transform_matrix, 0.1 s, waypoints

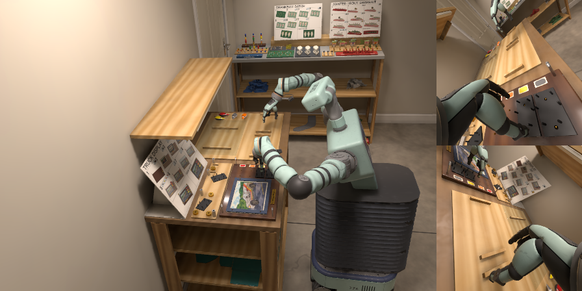R 482 -219 110, 0 0 -100, 82 58 0, 42, tips 13 2 105, 12 76 106, 5 37 62. L 497 161 59, 1 1 -100, -48 88 1, 42, tips 12 -2 104, 13 -77 106, 5 -37 62. Base. Camera 272 1581 1085, 24 -82 -53, -97 -22 -10
right matrix: -0.578 0.816 0.004 0.482 0.816 0.578 -0.004 -0.219 -0.006 0.002 -1.000 0.110; gripper: 0.042; thumb: 0.013 0.002 0.105; index: 0.012 0.076 0.106; middle: 0.005 0.037 0.062
left matrix: -0.880 -0.476 0.005 0.497 -0.476 0.880 0.009 0.161 -0.009 0.005 -1.000 0.059; gripper: 0.042; thumb: 0.012 -0.002 0.104; index: 0.013 -0.077 0.106; middle: 0.005 -0.037 0.062
base: 0.000 0.000 0.000

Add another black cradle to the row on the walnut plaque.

right matrix: -0.580 0.815 0.004 0.482 0.815 0.580 -0.004 -0.220 -0.006 0.001 -1.000 0.109; gripper: 0.043; index: 0.013 0.076 0.106
left matrix: -0.599 -0.800 0.007 0.536 -0.800 0.600 0.010 0.170 -0.012 0.000 -1.000 0.069; gripper: 0.043; index: 0.013 -0.077 0.105
